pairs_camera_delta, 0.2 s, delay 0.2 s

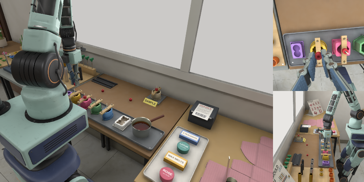R -346 -54 1041, -2 86 52, 91 23 -34, 16. Base. Camera 634, 3 -86 -52

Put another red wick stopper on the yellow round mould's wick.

position x=-8 y=+13 z=-2 grip=-7 | base forward=+0 left=+0 turn_left=+0.0
